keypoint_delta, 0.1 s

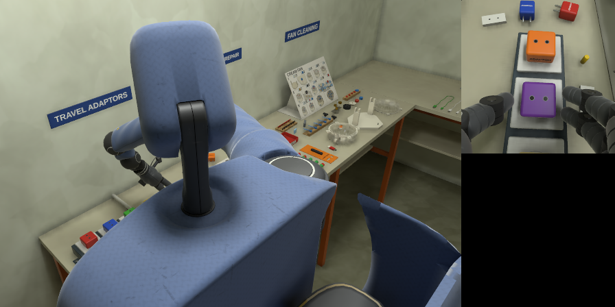R -292 1038 1356, 38 84 39, 72 0 -70, 62, tips 0 -43 177, 15 41 178, -15 42 178. Base. Camera 1134, -1 54 84, 100 1 0

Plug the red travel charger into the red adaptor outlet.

R496475496497501503504501496t500499499i500501500m500500500 B500500500
